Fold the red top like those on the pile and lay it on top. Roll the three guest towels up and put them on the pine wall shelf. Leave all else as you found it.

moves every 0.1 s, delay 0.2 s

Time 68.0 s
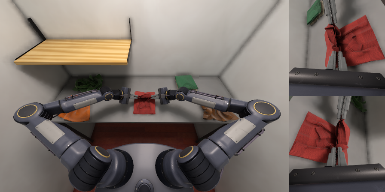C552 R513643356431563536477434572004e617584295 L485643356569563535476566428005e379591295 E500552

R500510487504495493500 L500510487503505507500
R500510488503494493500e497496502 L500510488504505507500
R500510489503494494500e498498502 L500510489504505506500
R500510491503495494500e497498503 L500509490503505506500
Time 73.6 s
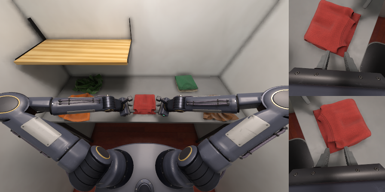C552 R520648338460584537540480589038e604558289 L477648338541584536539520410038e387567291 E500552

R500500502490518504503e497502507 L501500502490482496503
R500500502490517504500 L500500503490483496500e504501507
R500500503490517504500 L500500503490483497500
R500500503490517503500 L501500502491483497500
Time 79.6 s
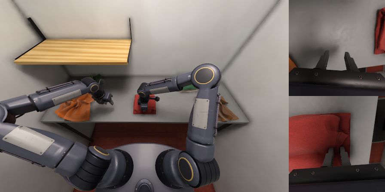C552 R499661344500600500499500400013e558558318 L435644345512598515598491483041e384561277 E500552

R502501503500500500494e503505504
R502501502500500500495
R501500502
hold
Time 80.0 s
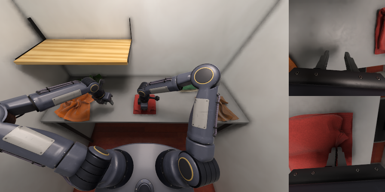C552 R499661345500600500499500400002e559559319 L435644345512598515598491483041e384561277 E500552

hold
hold
R500495500
R500489502
R500485503
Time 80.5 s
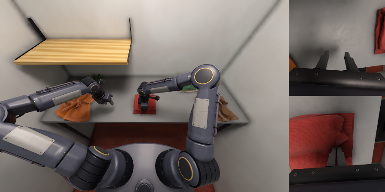C552 R499661345500600500499500400002e559559319 L435644345512598515598491483041e384561277 E500552

R501484502
R501485502
R501486502
R501491501
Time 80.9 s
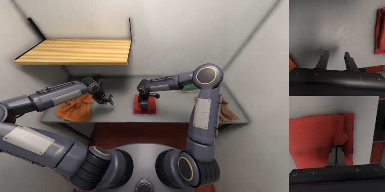C552 R499655346500600500499500400002e560557317 L435644345512598515598491483041e384561277 E500552

hold
hold
hold
hold
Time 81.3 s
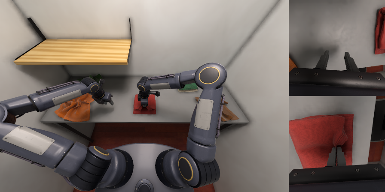C552 R499653347500600500499500400002e560556316 L435644345512598515598491483041e384561277 E500552

hold
R501499500
hold
hold
R501500499
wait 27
R502488503502500500500
R503476506504500500500
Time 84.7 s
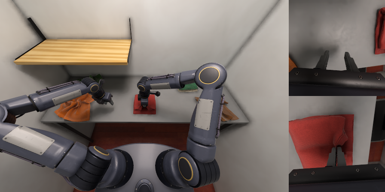C552 R499653347500600500499500400002e560556316 L435644345512598515598491483041e384561277 E500552

R503469508505499500500e507489489
R503471508505499500500
R504471509505500500500
R504470507505500500500
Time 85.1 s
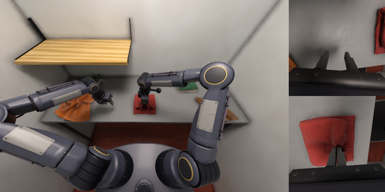C552 R500643350500600506500506400002e563552312 L435644345512598515598491483041e384561277 E500552

R504470507505499500500
R504471506505499500500
R504471505505499500500
R505471504505499500500
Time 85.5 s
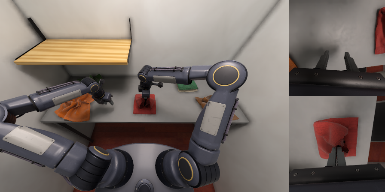C552 R502629354500599514501514401002e564547306 L435644345512598515598491483041e384561277 E500552

R505471503505499500500e506493489
R505472502505499499500
R505471502505498499500
R505470500505498499500
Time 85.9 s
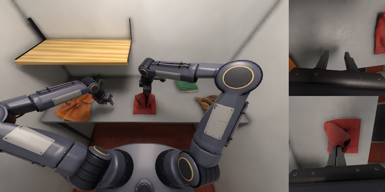C552 R503618355501598520503520402002e566543301 L435644345512598515598491483041e384561277 E500552

R505471500506498500500
R506471500506497499500
R506471500506496499500
R506471500505496499500
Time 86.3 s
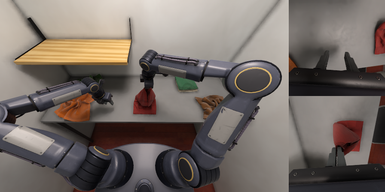C552 R505608356500596527506527404002e568539295 L435644345512598515598491483041e384561277 E500552

R506471500505495499500
R506471500506495498500e506496490
R507471500506495498500
R508471500506495497500
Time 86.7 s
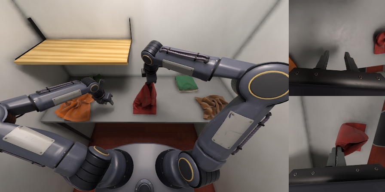C552 R507594356500594535514535407002e570537289 L435644345512598515598491483041e384561277 E500552

R508472500506494497500
R507471500506493497500
R508471499506493497500
R508471499506494497500
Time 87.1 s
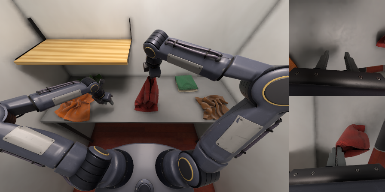C552 R510584357500591542522541411002e572535284 L435644345512598515598491483041e384561277 E500552

R508471499506493497500
R508473499505492496500
R506482500504489494500
R504493500502486491500
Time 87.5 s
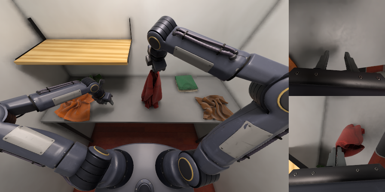C552 R513573357500587549533546418002e573533279 L435644346512598515598491483041e384561277 E500552

R503498500500483490500
R503499499500483490500
R502499499500483490500
R502499500501484491500
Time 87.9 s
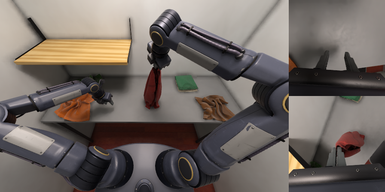C552 R514571357501587550558540430002e574533279 L435644346512598515598491483041e384561277 E500552

R502499501500484491500e503503504
R503499501500484491500
R503499501500484490500
R502498501501484491500
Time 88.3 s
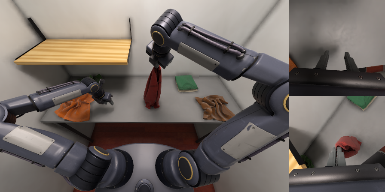C552 R515571358500587550575533443002e575534280 L435644345512598515598491483041e384561277 E500552

R502498501501485491500
R502498502501485491500
R502499502501485491500
R502499502501486492500
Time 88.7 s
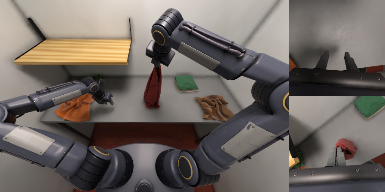C552 R515571359501586551591521465002e575534280 L435644346512598515598491483041e384561277 E500552

R502499502501486492500
R502499503501486491500
R502499503501486491500
R502499503501486491500
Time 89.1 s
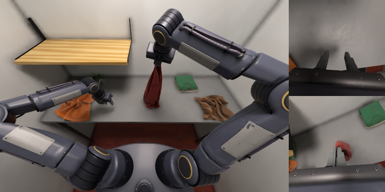C552 R516571360501585552598509484002e575534281 L435644346512598515598491483041e384561277 E500552

R502499504501486492500e503503506
R501499504501488493500e503504506
R501499502501492495500
hold
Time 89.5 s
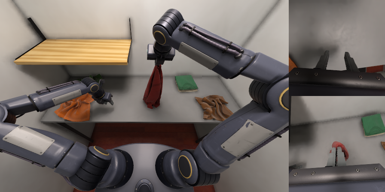C552 R516571362500585553600500500002e576535283 L435644345512598515598491483041e384561277 E500552

hold
hold
R501499501501495497500
R501499503501490494500
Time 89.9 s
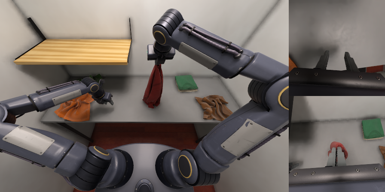C552 R516570362500584554600497504002e576535283 L435644345512598515598491483041e384561277 E500552

R502499504501488492500
R502499505501488492500
R501499505502488492500
R501499505502488493500
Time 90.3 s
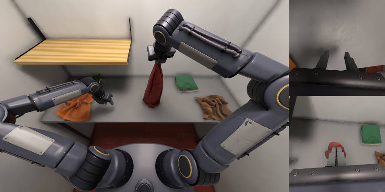C552 R516570365501584555597486520002e576536284 L435644345512598515598491483041e384561277 E500552

R501499505502488492500
R501499506501489492500
R501499506502489492500
R501499506502489493500
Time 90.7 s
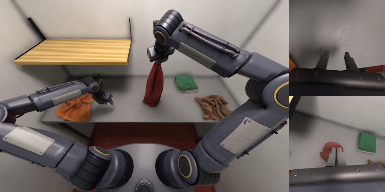C552 R516570367501582557590475535003e576537285 L435644345512598515598491483041e384561277 E500552

R502499505502490493500
R501499506502490493500
R501499507502490493500
R501499507502490493500
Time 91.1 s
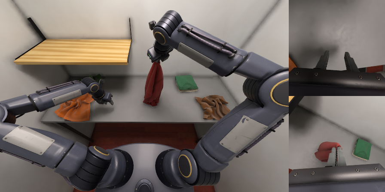C552 R517570370500581559581465547003e576537287 L435644345512598515598491483041e384561277 E500552

R501499507502491493500
R501499506502491493500
R501499507502491493500e501504508
R501499507502491493500
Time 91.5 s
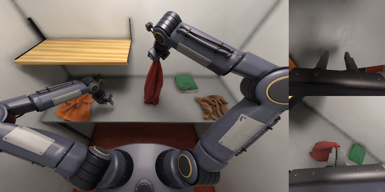C552 R517570373500579561572458555003e576538288 L435644345512598515598491483041e384561277 E500552

R501499508502492494500
R501498508503492494500
R501499507503492494500
R501499508502492493500
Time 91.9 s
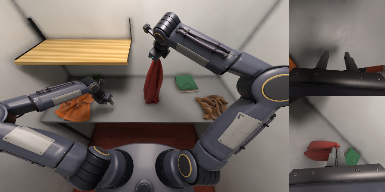C552 R517570377500578563561450562003e576540291 L435644345512598515598491483041e384561277 E500552

R501499508502493494500
R501499508502493494500
R501499508503493494500
R501499508503493494500
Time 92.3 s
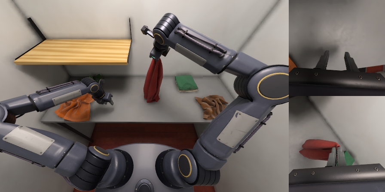C552 R517570380500576565549443566003e576541293 L435644345512598515598491483041e384561277 E500552

R500499509503494494500
R501499509503494494500
R500499509503494495500
R501499508502494495500
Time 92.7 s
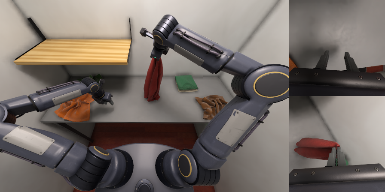C552 R517570385501573568536436568003e576542295 L435644345512598515598491483041e384561277 E500552

R501499509502494495500
R500499510503495495500
R500499511504495495500
R500499511504495495500
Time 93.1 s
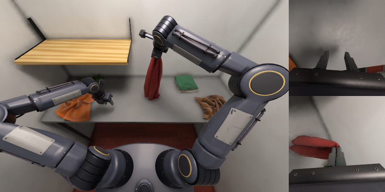C552 R517570389500571570527432568003e575543297 L435644345512598515598491483041e384561277 E500552

R500499513504495495500
R500500516505496495500e498508511
R499500518505496496500
R499500519506496496500
